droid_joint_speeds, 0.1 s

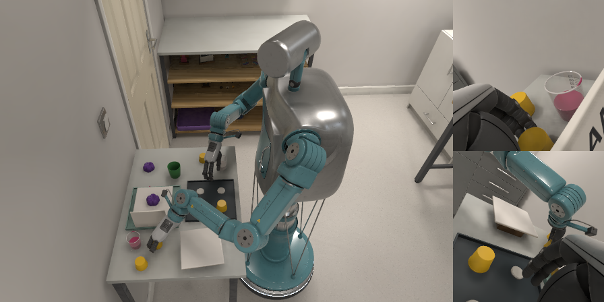R joints 26 31 -51 128 41 -66 6, 324 -10 102, -3 19 -98, 49 86 15, 57, tips 15 11 125, 22 83 126, 4 83 125. L joints 37 29 -53 89 -4 -85 114, 554 258 24, 34 -7 -94, -46 -88 -10, 37, tips 15 -18 125, 21 -71 125, 4 -69 126. Torso joints 378. Base. Camera 311 892 1118, -3 -71 -70, -100 5 -1

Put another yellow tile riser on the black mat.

[-0.02, 0.18, 0.03, 0.02, 0.12, 0.16, -0.20, 0.40, 0.000, 0.000, 0.000, 0.000, 0.000, 0.000, 0.000, 0.000, 0.000, 0.02, 0.02, 0.03, 0.09, 0.03, -0.09, -0.04, 0.79, 0.000, -0.052, -0.010, 0.000, 0.028, -0.004, 0.000, 0.013, -0.008, 0.000, 0.000, 0.000, 0.00]
